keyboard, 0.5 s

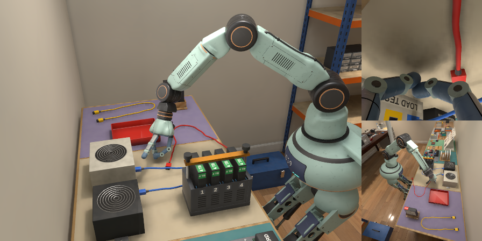R -103 733 1007, -20 89 -41, 60 -22 -77, 70, tips 0 -10 144, -6 -1 134, -98 56 127. Base. Camera 757, -1 49 87, 100 2 0

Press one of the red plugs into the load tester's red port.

> f3 z5 thumb 0 -8 3
